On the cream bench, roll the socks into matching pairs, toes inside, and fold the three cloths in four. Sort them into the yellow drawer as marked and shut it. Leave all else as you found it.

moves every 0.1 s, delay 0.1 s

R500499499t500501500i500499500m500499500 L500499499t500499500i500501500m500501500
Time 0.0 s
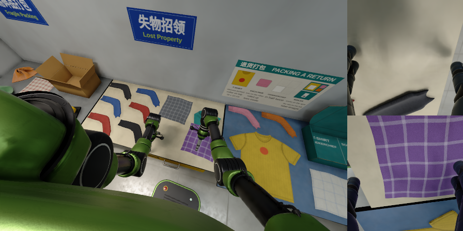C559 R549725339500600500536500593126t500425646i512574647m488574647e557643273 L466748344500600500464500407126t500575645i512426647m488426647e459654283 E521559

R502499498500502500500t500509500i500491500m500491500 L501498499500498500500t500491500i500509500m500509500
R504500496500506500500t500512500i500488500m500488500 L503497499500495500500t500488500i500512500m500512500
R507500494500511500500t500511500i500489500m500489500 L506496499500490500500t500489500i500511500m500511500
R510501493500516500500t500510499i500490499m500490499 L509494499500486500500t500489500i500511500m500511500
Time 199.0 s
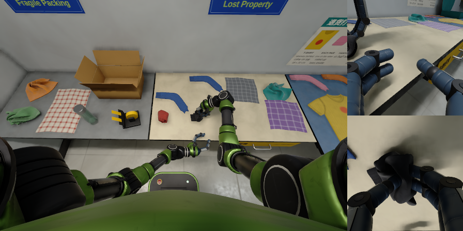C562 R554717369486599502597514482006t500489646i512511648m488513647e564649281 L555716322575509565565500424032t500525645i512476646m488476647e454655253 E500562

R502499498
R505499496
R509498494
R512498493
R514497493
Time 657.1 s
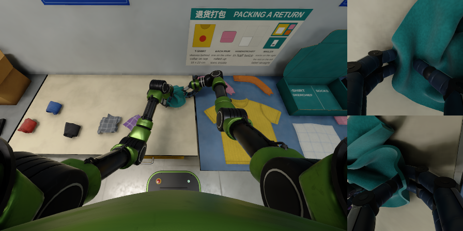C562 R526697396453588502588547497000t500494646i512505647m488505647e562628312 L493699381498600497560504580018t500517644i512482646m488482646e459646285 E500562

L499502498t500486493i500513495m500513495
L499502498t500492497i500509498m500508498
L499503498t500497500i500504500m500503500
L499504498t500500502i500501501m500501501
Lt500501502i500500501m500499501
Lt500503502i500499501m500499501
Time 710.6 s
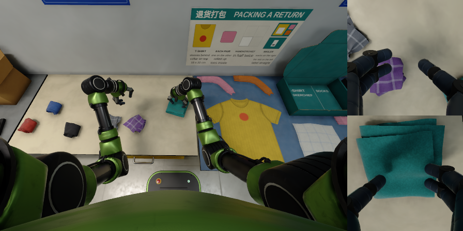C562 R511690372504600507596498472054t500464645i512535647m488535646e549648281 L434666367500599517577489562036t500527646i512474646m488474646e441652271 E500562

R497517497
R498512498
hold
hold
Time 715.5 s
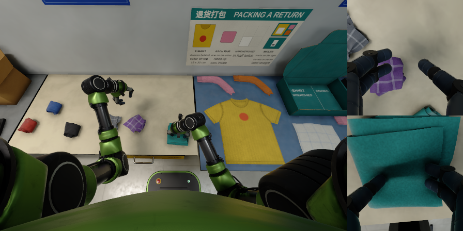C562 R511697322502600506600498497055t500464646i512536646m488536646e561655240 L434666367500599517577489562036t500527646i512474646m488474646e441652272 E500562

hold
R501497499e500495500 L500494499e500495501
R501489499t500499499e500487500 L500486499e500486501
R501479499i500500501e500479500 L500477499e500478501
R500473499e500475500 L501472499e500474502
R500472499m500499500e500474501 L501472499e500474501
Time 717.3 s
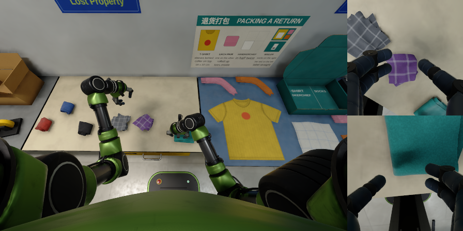C562 R510697321502600506600499497055t500464645i512536647m488536647e563655240 L433666366500599517577489563036t500527646i512474646m488474646e442652272 E500562

B464551500
B464549500
B467546500
B471540500
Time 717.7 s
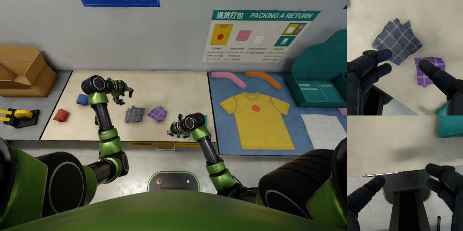C562 R511697322502600506600498497055t500464645i512536647m488536647e565655242 L435667367500599517577489562036t500527646i512474646m488474646e444652274 E500562

B477532500
B484522500
B492511500
hold
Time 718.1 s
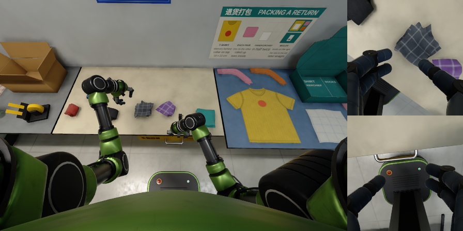C562 R512697323502600506600498496055t500464645i512536647m488536647e564655241 L435666368501598518577488562036t500527646i512474646m488474646e444652274 E500562

hold
hold
hold
hold
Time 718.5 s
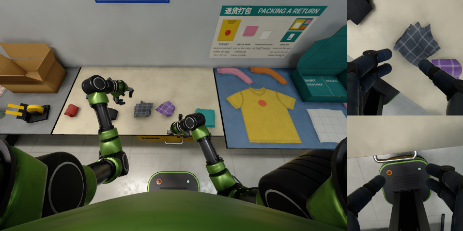C562 R510698321502600506600498497055t500464645i512536647m488536647e560655239 L434667367500599517577489562036t500527646i512474646m488474646e440652271 E500562

hold
hold
hold
R502500500 L502500499t500501500i500499500m500499500
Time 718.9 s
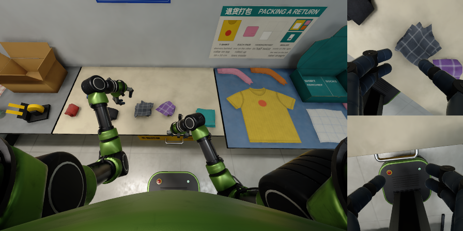C562 R511697322502600506600498497055t500464645i512536647m488536647e562655240 L434666367500598517577489562036t500527646i512474646m488474646e441652272 E500562

R506499499 L504502498500500499500t500504500i500496500m500496500
R512499499501501500500 L507504495500499498500
R518498500502502500500 L512509493501499496500
R522498500502502501500 L517513490501499495500
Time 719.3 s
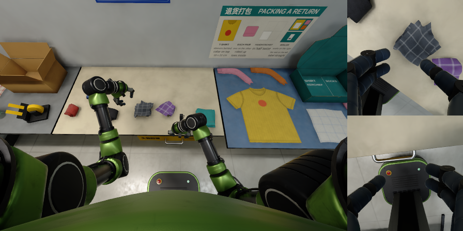C562 R513697322502600506600498496055t500464645i512536647m488536647e562655239 L436668366502599517577488563043t500530646i512471646m488471646e441652271 E500562

R526498501503503501500 L520515490501499495500t500501500m500499500
R530498501503503501500 L520514490501499495500
R531499501503503500500 L520514490501498495500
R529498501503503500500 L520515490501498494500
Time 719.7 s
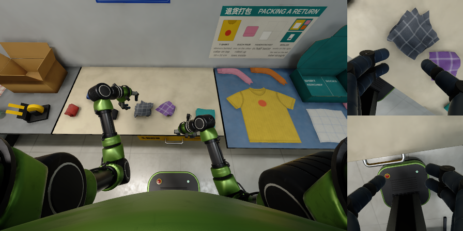C562 R522697322501600510600500492055t500464645i512536647m488536647e562655234 L442673363508598518575482564044t500531646i512470646m488470646e443654265 E500562

R528498501502503500500 L520515490501498494500
R528498501502503500500 L520515490501499494500
R530498502503503500500 L519515490501499495500
R531498501503503500500 L519515491501499495500
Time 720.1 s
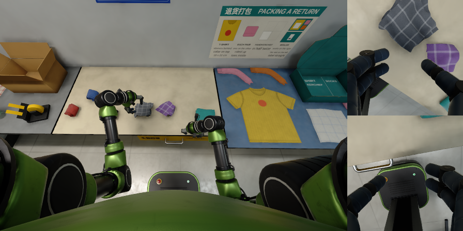C562 R532696323501599512599501489055t500464645i512536647m488536647e561654230 L449678360514597519572477565045t500532646i512470646m488470646e446655258 E500562

R529498501503502500500 L519516491501498494500
R528498501503502500500 L520516491502498494500
R529498501503503500500 L518515492502499495500
R531498501503503501500 L516513494502499496500
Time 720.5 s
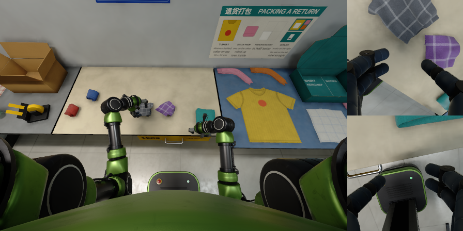C562 R543696324500599516599502486055t500464645i512536647m488536647e558653228 L456684357520596521569471566045t500532646i512470646m488470646e447655252 E500562

R533498502503503501500 L514513495502499497500
R533498502503503500500 L514513496502499497500
R532498502503503500500 L514513497502499497500
R531498501502503500500 L514513498503499497500
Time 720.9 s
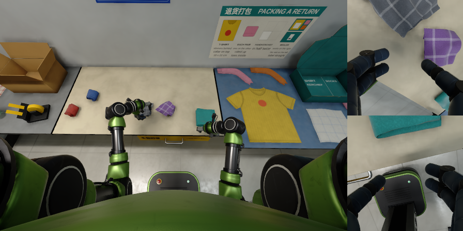C562 R554695325500598520598504483055t500464645i512536647m488536647e555653227 L462689356523594523567467566045t500532646i512470646m488470646e448655247 E500562

R533498501503504500500 L513512499
R534498501503504500500 L512512498503499498500
R534498501503504500500 L512511499503499498500
R533498502503503500500 L513512498503499497500
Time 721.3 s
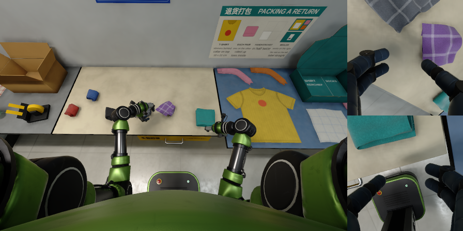C562 R566694326500597523598505478055t500464645i512536647m488536647e552654229 L466693356526593526566463566045t500532646i512470646m488470646e448655244 E500562

R532498502503503501500 L513513499502499497500
R531498501502503500500 L513513499502499497500
R527498501502503500500 L511511499502499498500
R521498500502502500500 L507507498
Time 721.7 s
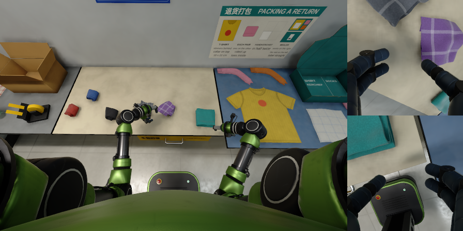C562 R577694327500597526597507475055t500464645i512536647m488536647e551654234 L471698356528591529563459566045t500532646i512470646m488470646e448655242 E500562

R513499500 L504503498
hold
hold
hold
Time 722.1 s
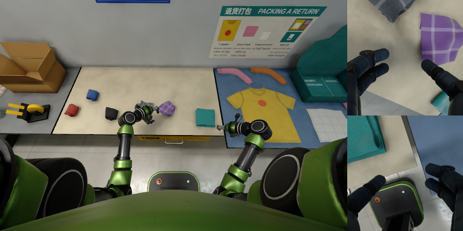C562 R581694327500596528596508474055t500464645i512536647m488536647e551655236 L472699355529591530563458566045t500532646i512470646m488470646e448655241 E500562

hold
hold
R499499499 L499500500
hold
R499500499
R499500499
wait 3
L504500499501500499500t500503500i500497500m500497500
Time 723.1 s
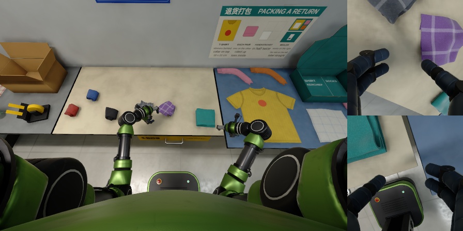C562 R581694327500596528596507474055t500464645i512536647m488536647e551654236 L472700356529591530563458566045t500532646i512470646m488470646e448655241 E500562

L509501500502501498500
L515503501503501497500t500502500
L520504502504501497500m500499500
L523505502504501496500
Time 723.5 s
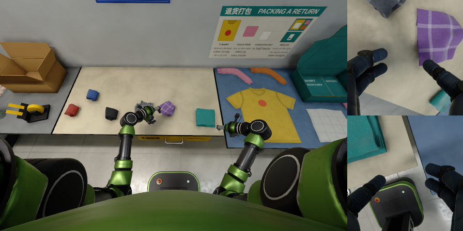C562 R581694327500596528596507474055t500464645i512536647m488536647e551654236 L476700356531589532562455564049t500534646i512467646m488467646e448655241 E500562

L525506501504501496500
L524506501504501496500
L524506502504501496500
L523507503504502497500
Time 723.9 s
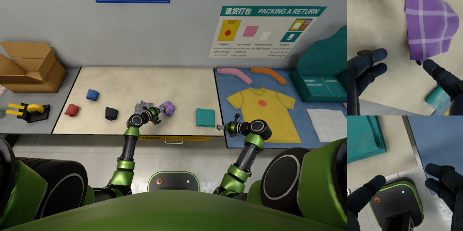C562 R581694327500596528596507474055t500464645i512536647m488536647e551654236 L484703357535586536561450561050t500534646i512467646m488467646e447655241 E500562

L521509504503502497500
L516510505
L511509504
L505506503
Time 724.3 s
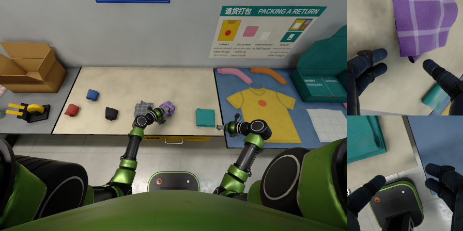C562 R581694327500596528596507474055t500464645i512536647m488536647e551654236 L492706359539584537561446559050t500534646i512467646m488467646e447655243 E500562

hold
hold
hold
L501499500
L502499502
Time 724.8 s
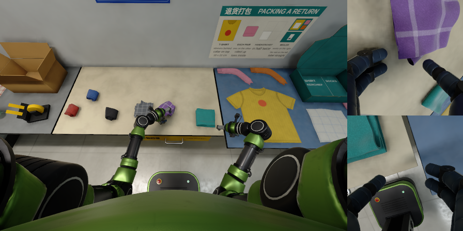C562 R581694327500596528596507474055t500464645i512536647m488536647e551654236 L492707360539584538560446558050t500534646i512467646m488467646e447655244 E500562

L503499505
L503499507
L504499508
L504500508
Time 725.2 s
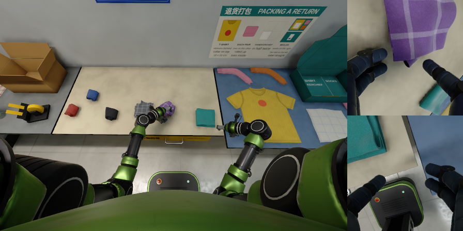C562 R581694327500596528596507474055t500464645i512536647m488536647e551654236 L493707362539584538560446558050t500534646i512467646m488467646e448655246 E500562

L504499508
L502499508
L500497508
L498496508
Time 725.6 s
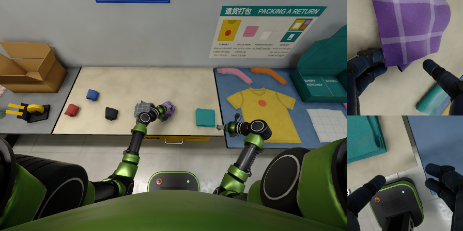C562 R581694327500596528596507474055t500464645i512536647m488536647e551654236 L495707365539584537561446558050t500534646i512467646m488467646e448655249 E500562

L497495508
L496496508
L495496507
L494495507
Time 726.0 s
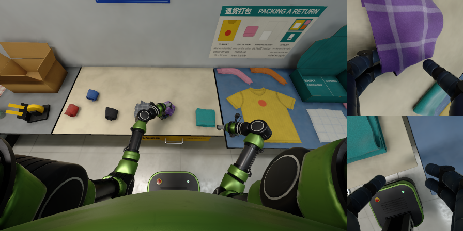C562 R581694327500596528596507474055t500464645i512536647m488536647e551654236 L494706368539584537561446558050t500534646i512467646m488467646e448655252 E500562

L494495507
L494495506
L495496505
L496497503
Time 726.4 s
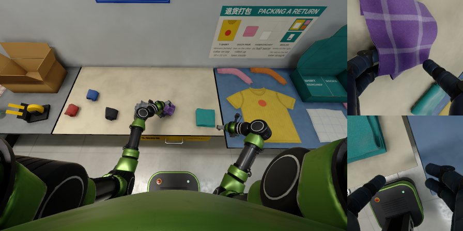C562 R581694327500596528596507474055t500464645i512536647m488536647e551654236 L492704370539584537560446558050t500534646i512467646m488467646e449655254 E500562

L498498502
hold
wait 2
L499500500t500496500i500504500m500504500
L499500501t500495500i500505500m500505500
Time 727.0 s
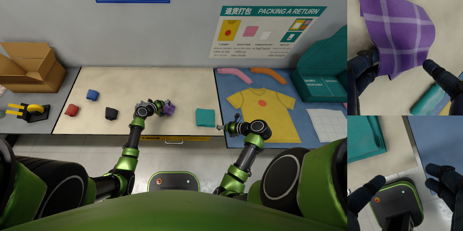C562 R581694327500596528596507474055t500464645i512536647m488536647e551654236 L491704371539584537560446558050t500534646i512467646m488467646e449655255 E500562

L499501501t500495500
L499501502t500495500i500505500m500505500
L499501502t500495500i500505500m500505500
L499501502t500495500i500505500m500505500
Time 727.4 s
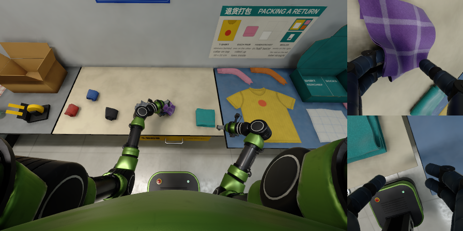C562 R581694327500596528596507474055t500464645i512536647m488536647e551654236 L491704372539584537560446558038t500528646i512473646m488473646e449655256 E500562

Lt500495500i500505500m500505500
Lt500495500i500505500m500505500
Lt500495500i500505500m500505500
Lt500495500i500505500m500505500
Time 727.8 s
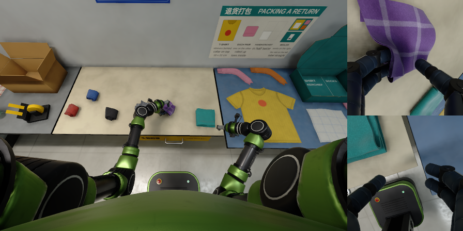C562 R581694327500596528596507474055t500464645i512536647m488536647e551654236 L491705373539584538560446558026t500522646i512478646m488478646e449655256 E500562

Lt500495500i500505500m500505500
Lt500495500i500505500m500505500
Lt500495500i500505500m500505500
Lt500495500i500505500m500505500
Lt500495500i500505500m500505500
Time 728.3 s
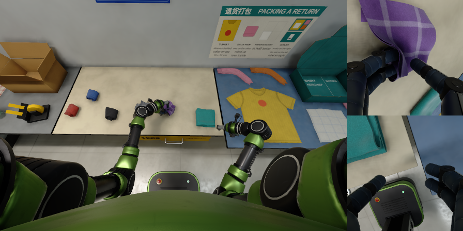C562 R581694327500596528596507474055t500464645i512536647m488536647e551654236 L491705373539584538560446558014t500515646i512485646m488485646e449655256 E500562

Lt500495500i500505500m500505500
Lt500495500i500505500m500505500
Lt500495500i500505500m500505500
Lt500495500i500505500m500505500
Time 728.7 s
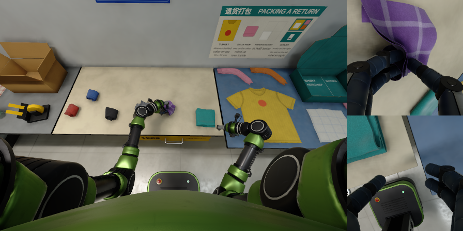C562 R581694327500596528596507474055t500464645i512536647m488536647e551654236 L491705373539584538560446558002t500510646i512490647m488490647e449655256 E500562

Lt500495500i500505500m500505500
Lt500494500i500506500m500506500
Lt500496499i500507499m500507499
Lt500494497i500505498m500505498
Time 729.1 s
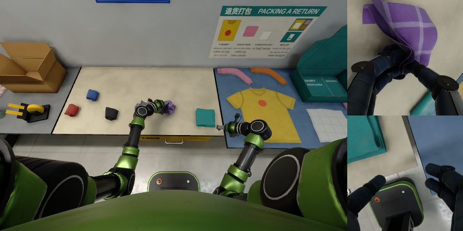C562 R581694327500596528596507474055t500464645i512536647m488536647e551654236 L491705373539584538560446558000t500507647i512493648m488492648e449655256 E500562

Lt500486493i500511495m500511495
Lt500480490i500515493m500515493
Lt500478489i500517492m500517492
hold
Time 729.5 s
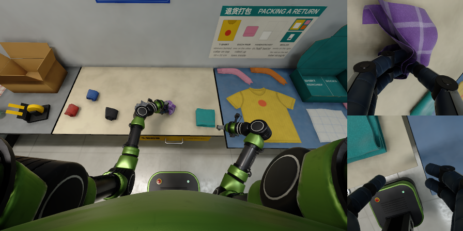C562 R581694327500596528596507474055t500464645i512536647m488536647e551654236 L491705373539584538560446558000t500506647i512494648m488494648e449655256 E500562

Li500516492
L500498499
L502495500498500502500
L503489502496500504500
L505482504493501507500
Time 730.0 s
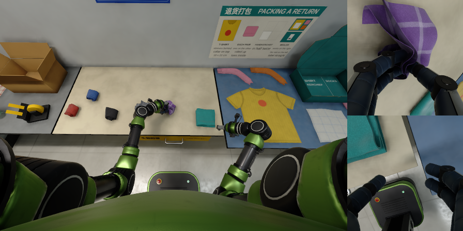C562 R581694327500596528596507474055t500464645i512536647m488536647e551654236 L491704373538585537561447559000t500506647i512494648m488493648e449655257 E500562

L507477505491501510500
L508473506490501511500
L508472506489501512500
L507471507489501512500
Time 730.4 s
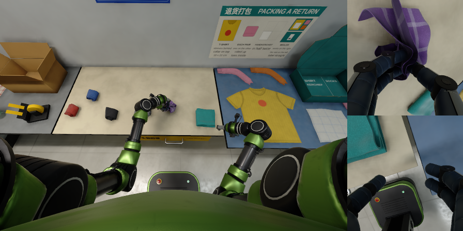C562 R581694327500596528596507474055t500464645i512536647m488536647e551654236 L493698374530591528566459563000t500506647i512495648m488493648e450654262 E500562

L507472507489501512500
L506477506490501510500
L505482504492501508500
L502489501
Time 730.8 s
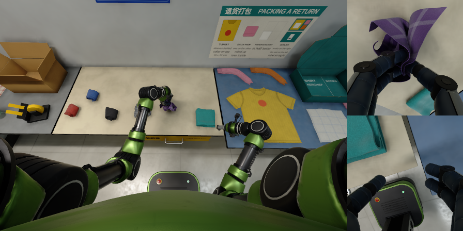C562 R581694327500596528596507474055t500464645i512536647m488536647e551654235 L495688377517597516572477566000t500506647i512495648m488493648e454651273 E500562

L501494500
hold
hold
hold
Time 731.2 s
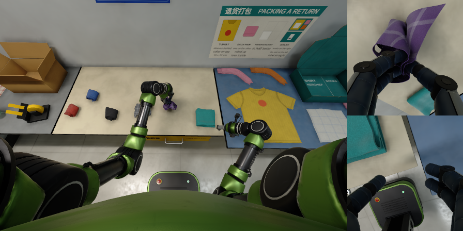C562 R581694327500596528596507474055t500464645i512536647m488536647e551654235 L496686377513599512573483566000t500506647i512495648m488493648e455650276 E500562

hold
hold
hold
hold
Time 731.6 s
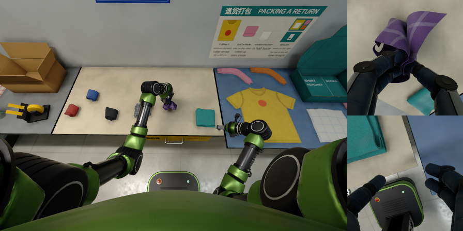C562 R581694327500596528596507474055t500464645i512536647m488536647e551654235 L496686377513599512573483566000t500506647i512495648m488493648e455650277 E500562

hold
hold
hold
hold
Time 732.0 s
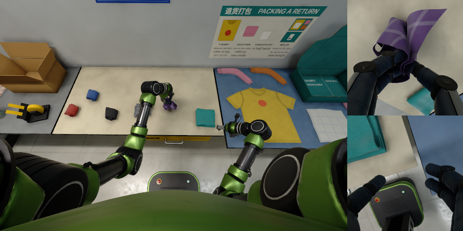C562 R581694327500596528596507474055t500464645i512536647m488536647e551654235 L496686377513599512573483566000t500506647i512495648m488493648e455650277 E500562

hold
hold
hold
hold
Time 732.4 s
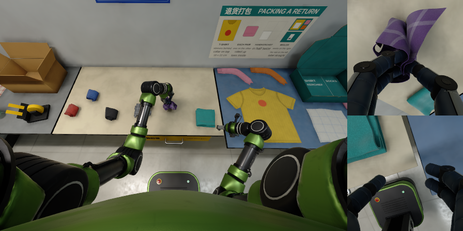C562 R581694327500596528596507474055t500464645i512536647m488536647e551654235 L496686377513599512573483566000t500506647i512495648m488493648e455650277 E500562

hold
hold
hold
hold
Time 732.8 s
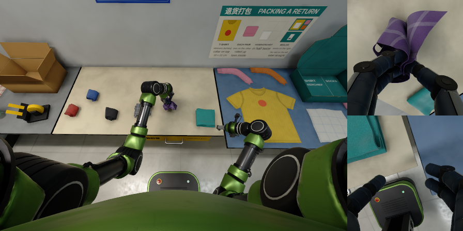C562 R581694327500596528596507474055t500464645i512536647m488536647e551654235 L496686377513599512573483566000t500506647i512495648m488493648e455650277 E500562

hold
hold
L500498499
L500494498500502501500
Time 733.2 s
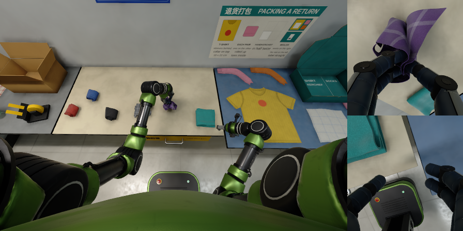C562 R581694327500596528596507474055t500464645i512536647m488536647e551654235 L496686377513599512573483566000t500506647i512495648m488493648e455650277 E500562

L501489497499504501500
L503482495498506502500
L505477494497508503500
L505473493497510504500
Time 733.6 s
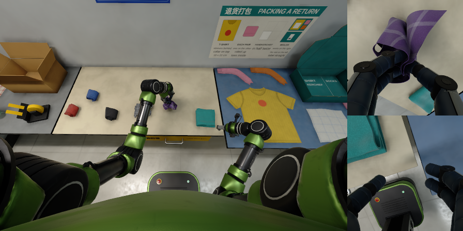C562 R581694327500596528596507474055t500464645i512536647m488536647e551654235 L496683376512599510576484563000t500506647i512495648m488493648e455650278 E500562

L505472493497510504500
L505472493497510504500
L505472492497510504500
L506473491498511503500
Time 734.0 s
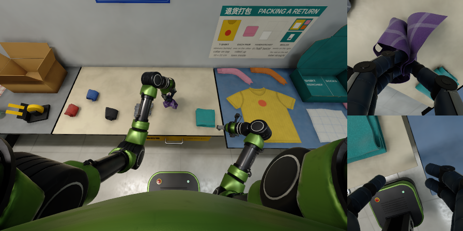C562 R581694327500596528596507474055t500464645i512536647m488536647e551654235 L498674374508600506583490554000t500506647i512495648m488493648e457648282 E500562

L506474489498511503500
L507474487499511502500
L506474486499511502500
L506475486499511502500
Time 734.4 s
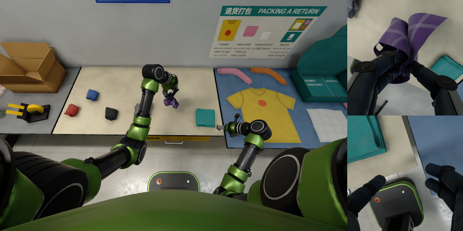C562 R581694327500596528596507474055t500464645i512536647m488536647e551654235 L500664371505600503590494543000t500506647i512495648m488493648e459646286 E500562

L506475486498511503500
L507475486498511503500
L507476486499511503500
L505480488499509502500
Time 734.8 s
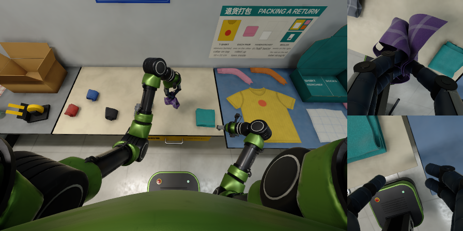C562 R581694327500596528596507474055t500464645i512536647m488536647e551654235 L503656366502600501595498531000t500506647i512495648m488493648e462644289 E500562

L503484490499507501500
L501491494
L501495497
hold
